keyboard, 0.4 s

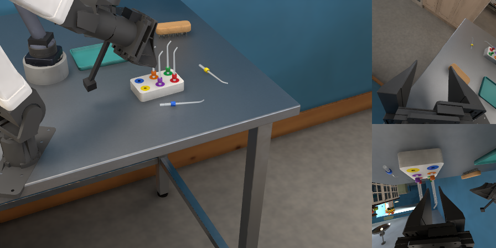R -82 576 1008, 65 55 53, -63 0 77, 22. L 20 521 1380, 62 60 -52, -61 -5 -79, 75. Camera 644, 0 60 80, 100 0 0

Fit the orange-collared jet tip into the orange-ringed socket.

R> a31 r13 s23 k1 j1
